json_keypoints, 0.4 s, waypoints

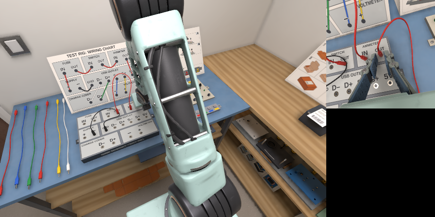R 561 -19 74, 59 -1 -81, 0 -100 1, 21. Base. Camera -8 103 683, 60 -27 -75, -41 -91 0
{"arm": {"points": [490.2, -18.5, 171.1, 560.5, 1.2, 73.7, 560.7, -39.4, 74.1]}, "base": [0.0, 0.0, 0.000]}

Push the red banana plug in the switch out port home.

{"arm": {"points": [476.2, -15.4, 306.6, 546.0, 5.4, 209.1, 547.3, -35.3, 209.8]}, "base": [0.0, 0.1, 0.000]}
